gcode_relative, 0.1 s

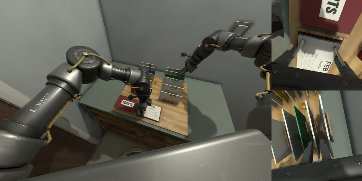R 601 -462 137, 15 27 -95, 86 -50 0, 20. L 409 -134 32, -7 -12 -99, 86 -51 0, 104. Base. Camera 125 -14 611, 62 -11 -78, -18 -98 0

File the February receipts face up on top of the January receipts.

T1 G91 G1 X0.0 Y0.0 Z0.0 A0.0 B0.0 C0.0 S0.0
T2 G91 G1 X0.0 Y0.0 Z0.0 A0.0 B0.0 C0.0 S110.0
